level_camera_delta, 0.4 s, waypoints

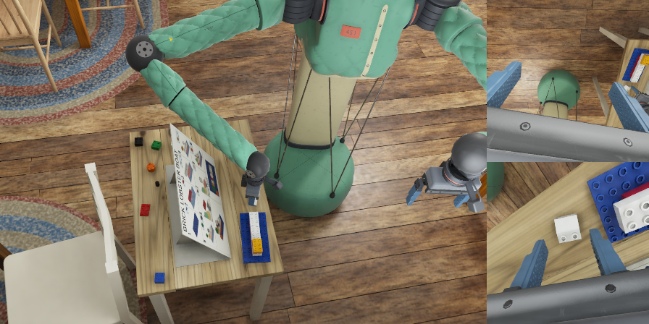R 100 1415 783, 0 100 1, -15 1 -99, 53. L 519 943 518, 0 100 0, -100 0 3, 110. Base. Camera 1467, 4 84 55, 100 -5 0

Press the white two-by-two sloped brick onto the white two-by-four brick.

R499527500500500500500 L500500500 B500500500
